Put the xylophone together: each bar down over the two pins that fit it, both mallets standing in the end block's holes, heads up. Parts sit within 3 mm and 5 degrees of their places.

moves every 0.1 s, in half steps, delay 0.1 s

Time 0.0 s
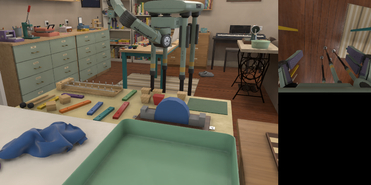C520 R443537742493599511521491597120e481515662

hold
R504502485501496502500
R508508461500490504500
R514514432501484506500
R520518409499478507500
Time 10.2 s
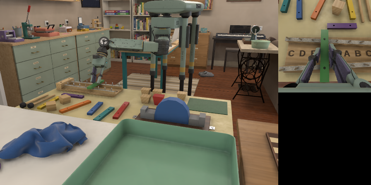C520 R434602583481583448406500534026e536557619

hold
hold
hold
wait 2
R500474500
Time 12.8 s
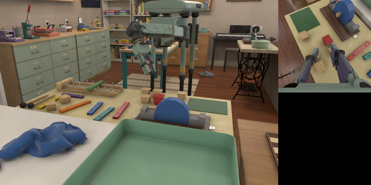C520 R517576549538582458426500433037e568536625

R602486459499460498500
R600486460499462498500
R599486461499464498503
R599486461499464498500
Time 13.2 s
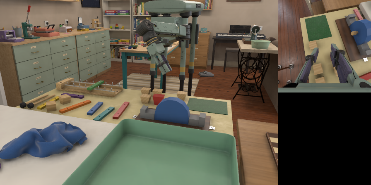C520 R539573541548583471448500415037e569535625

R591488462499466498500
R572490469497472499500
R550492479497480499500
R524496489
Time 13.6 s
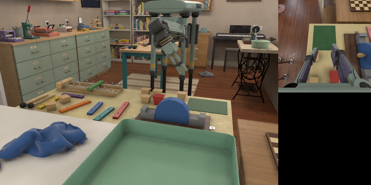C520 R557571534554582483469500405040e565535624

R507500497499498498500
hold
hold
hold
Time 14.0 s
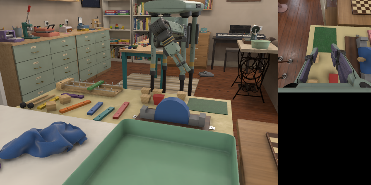C520 R559571533555582484471500404040e563535624

hold
B502501500
B508505500
B518510500
B528516500
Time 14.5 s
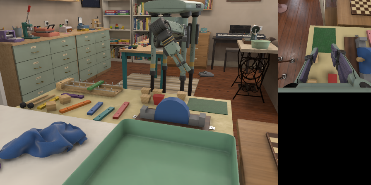C520 R558570531555582483471500404040e563535622

B537521500
B544526500
B550529500
B555532500
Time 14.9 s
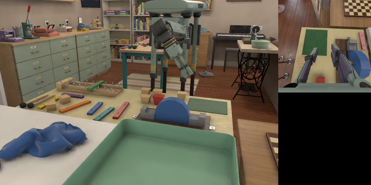C520 R558570512555582483471500404040e563535606

B558533501
B560535501
B560535500
B557533500
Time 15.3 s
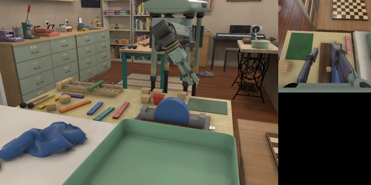C520 R558571483555582484471500404040e563535578

B555531500
B551529500
B544525500
B537521500
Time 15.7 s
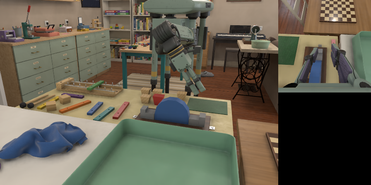C520 R557571457555582484471500404040e562535551

B528517500
B519512500
B510506500
hold
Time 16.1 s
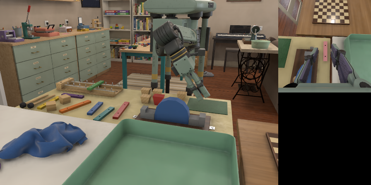C520 R557571445555582484471500404040e562535536

hold
R500498500
hold
hold
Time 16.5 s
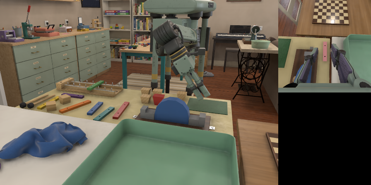C520 R557570445555582484471500404040e562535535

hold
R500502500
R494518501
R488540503
R480564505
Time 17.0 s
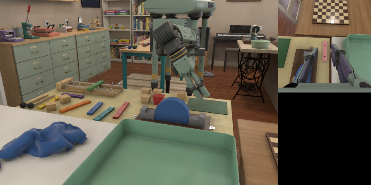C520 R557572444555582484471500404040e562536535

R480576505
R487584501500502500500
R499582498
R515578495
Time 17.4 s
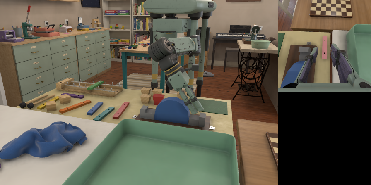C520 R553587445555582483471500404040e564543534

R525566493
R527552492
R521534493
R514516496
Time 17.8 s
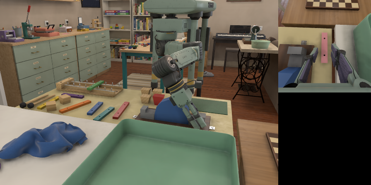C520 R557601444555582483471500404040e566550534

hold
R500500500
hold
R500502500
R508514498
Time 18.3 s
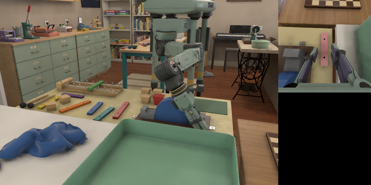C520 R559603443555582483470500404040e567551534

R514526498
R520532495
R517528494
R515522495
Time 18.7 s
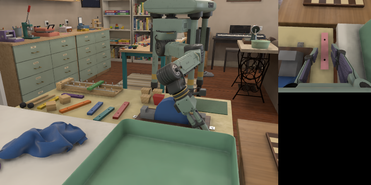C520 R561608443555582483471500404040e568553534

R512516497500500500476
R505508497
R502504499
hold
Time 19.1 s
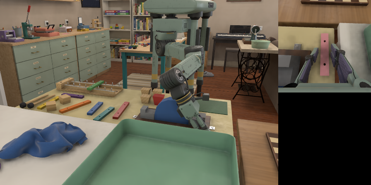C520 R564611442555582483471500404035e569555534

hold
hold
hold
hold
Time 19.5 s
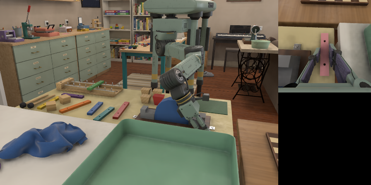C520 R564611442555582483471500404025e569555534

R500476500
R500448500
R500416500
R500400500
R500390500
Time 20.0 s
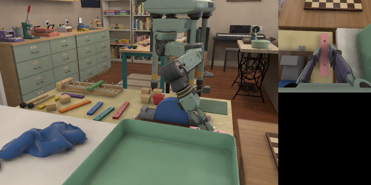C520 R564602442555582483470500405025e569550534

R495390504
R480406518499504498500
R461428534499508498500
R441460554502516499500
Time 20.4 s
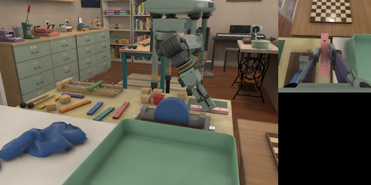C520 R562579443554582482469500405025e567539536

R426484568503520501500
R418498576502524499500e536474521
R418504576503522501500e524472518
R416504576503522501500
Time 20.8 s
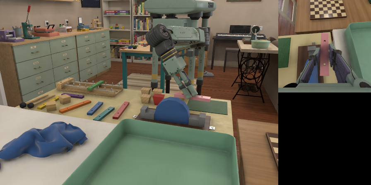C520 R547574456552581474456500410025e575533540

R416504576503522501500
R415502577503522501500
R418504576503522501500
R416504576501522502500
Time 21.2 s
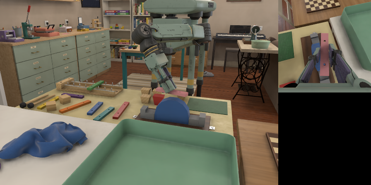C520 R530574472547581466442500419025e577529542

R415504577501522502500
R415502577503524501500
R416502576503524501500e465468501
R415502577503522501500e458466500
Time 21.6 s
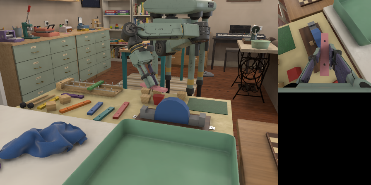C520 R512574488541582459429500430025e574527541

R413502578502522499500
R414502575503524501500
R416502576501524502500
R418500576501522502500
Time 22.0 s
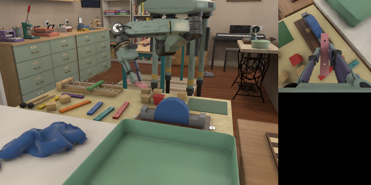C520 R494574504533582453418501443025e564522540

R415500577500524500500
R416502575502522499500
R418502576503522501500
R418500576501522502500
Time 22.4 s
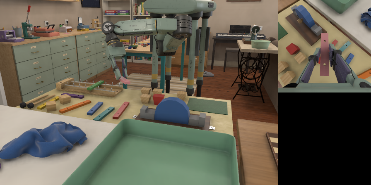C520 R477575520525582448410501457025e550521538

R416500576501524502500
R416502576500524500500e418502505
R416502576500524500500e417504508
R415500577501524502500e416504513
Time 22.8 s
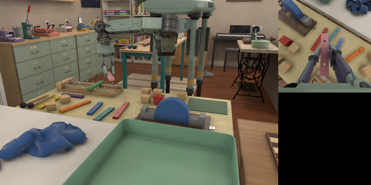C520 R459575536516582445404501473025e534520539

R417500574501522502500
R418500576502524499500
R416500576500524500500
R416500576501524502500
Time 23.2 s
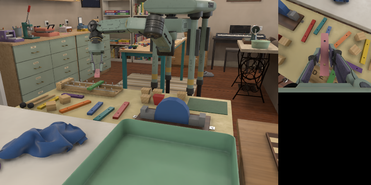C520 R441575552507582444401501489025e516520543

R415500577501524502500
R416500576501524502500
R416500576501524502500
R416500576501524502500
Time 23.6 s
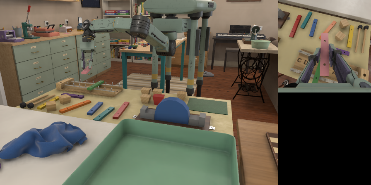C520 R424575568497582444400501506025e499521551

R418502576500524500500
R418502576500524500500
R418506576501524502500
R427524567501520502500
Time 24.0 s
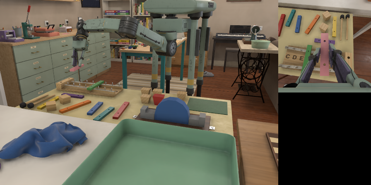C520 R406575584488583445403501523025e484522562

R439546555501514502500
R456572538501508502500
R472586524
R483578515
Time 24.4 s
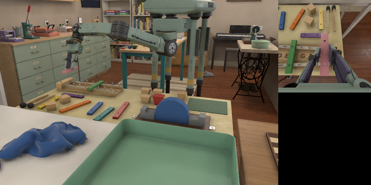C520 R393584596482583447406501533025e473528571

R489554510
R495528504
R500510500
hold
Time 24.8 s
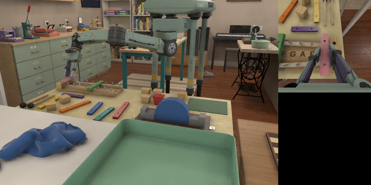C520 R390596599482583447406500533025e470535573

R500500500
hold
R508498498498500501500
R518498496
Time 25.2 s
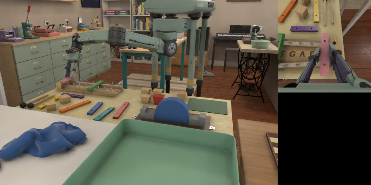C520 R390596599481583447406500533025e470535573

R514502498
R504510500
R500520500
R500526500
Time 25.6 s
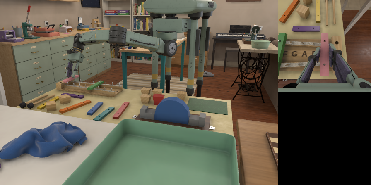C520 R392597598481582447406500534025e471535571

R500526500
R500522500500500500510
R500514500500500500505
R500508500
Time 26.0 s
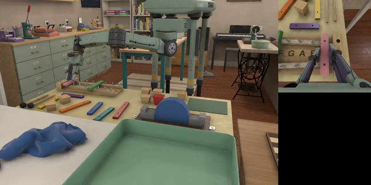C520 R392602598481582446406500533027e470537571

hold
hold
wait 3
R500478500
R505454496
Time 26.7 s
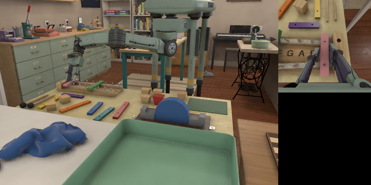C520 R392603598481582447406500533030e470538571

R519442475500498500500
R537446452500496500503e541474456
R553466429502496499500
R563488418502496499500
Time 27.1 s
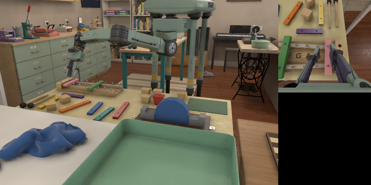C520 R396593593481582446405500532030e475532567

R565500412502496499500
R567500411500494500505
R566500414499494498500
R564500415501494497505
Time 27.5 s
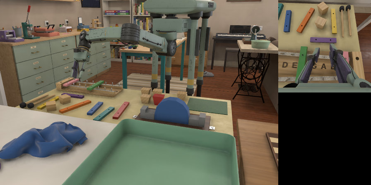C520 R410591576483583447405499530031e491529552

R565500412
R566500414502496499500
R566500414500494500500
R566500414500494500503
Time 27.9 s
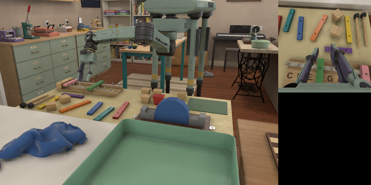C520 R424591558485583447404500527036e509528542

R564498415
R564500415501496497500
R559508418501494497500
R549520420
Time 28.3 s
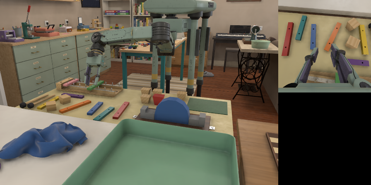C520 R438591540487584447403500524039e528528537

R530536431500498500500
R515550438
R501552455
R497542470
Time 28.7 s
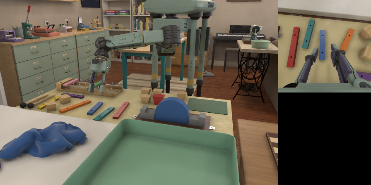C520 R445598525488584447402500522039e538532534

R496522486
hold
hold
hold
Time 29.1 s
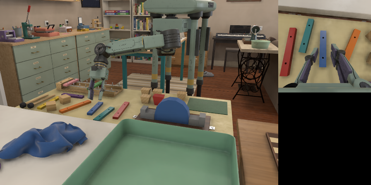C520 R445603521488584447402500522039e538535533

hold
R506504495
R510508489
R507516486
R499520487
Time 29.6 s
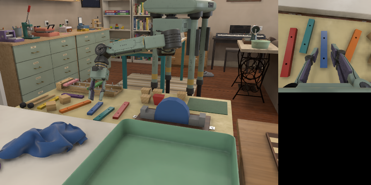C520 R446604520488584447402500522039e540535533

R496526486
R497528484
R497524484
R498516490500500500477
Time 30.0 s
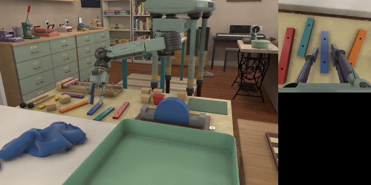C520 R445609516488584447402500522039e539538532

R497508495
hold
hold
R502500499
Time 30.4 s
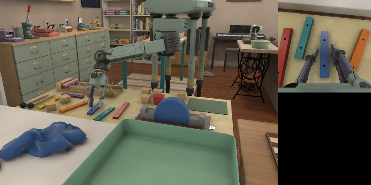C520 R445611515488584447402500522039e539540532

hold
hold
hold
hold
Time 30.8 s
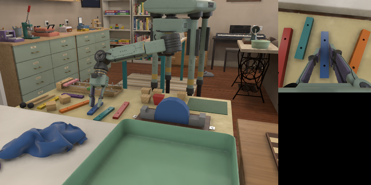C520 R445611515488584447402500522025e539540532

R500478500
R498452501
R497424504
R494408511
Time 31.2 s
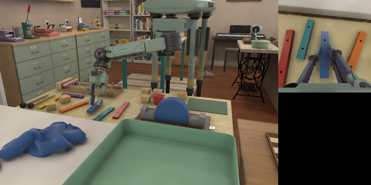C520 R445607515488584447402500522025e540538532

R484424541500502500500
R470452573500504500500
R462478593500504500500
R458494599502504499500
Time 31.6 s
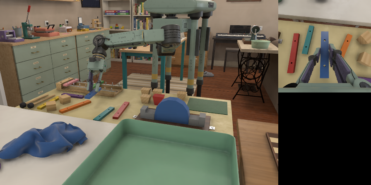C520 R442592523487584447403500523025e537530535

R458500599500506500500
R459500601500506500500
R460500598500504500500
R459500601502504499500
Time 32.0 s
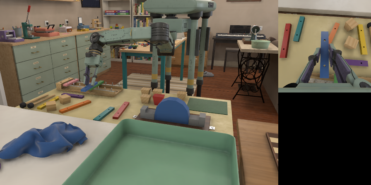C520 R433591544485584447404500527025e523528537

R459500601502504499500
R459500601502506499500
R458500599500506500500
R460502598501506502500
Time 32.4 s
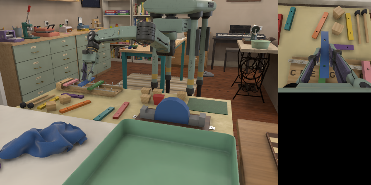C520 R424591565484584448405500530025e506528544

R462508593
R465514587500504500500
R472520568
R481518544
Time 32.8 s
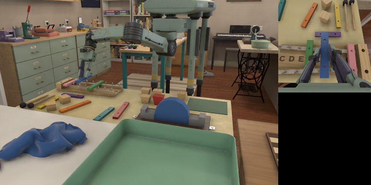C520 R416592585482584449406500533025e490529553

R491512519
hold
hold
hold
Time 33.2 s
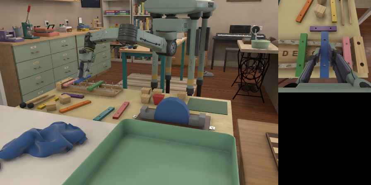C520 R413595591482584449406500533025e485530556

R500506500502500499500
R500514500504498498500
R500522500
R501526502500500500500
